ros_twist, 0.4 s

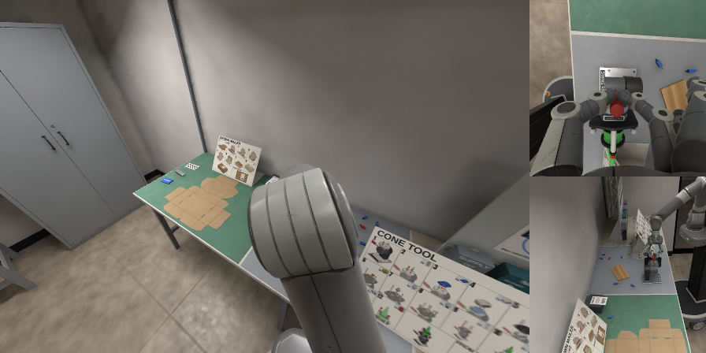R 511 225 250, 10 22 -97, 96 -28 4, 1, tips 0 -15 174, 30 111 168, 0 9 175, -30 110 168. Base. Camera 23 182 904, 75 22 -62, 28 -96 0

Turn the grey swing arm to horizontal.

twist: {linear: {x: -0.007, y: -0.015, z: 0.077}, angular: {x: -0.01, y: -0.01, z: 0.00}}
gripper: {position: 0.047}
thumb: {thumb_x: 0.000, thumb_y: -0.023, thumb_z: 0.000}
index: {index_x: 0.000, index_y: 0.017, index_z: -0.015}
middle: {middle_x: 0.000, middle_y: 0.024, middle_z: -0.001}
ring: {ring_x: 0.000, ring_y: 0.013, ring_z: -0.013}
cmd_vel: {linear: {x: 0.000, y: 0.000}, angular: {z: 0.000}}
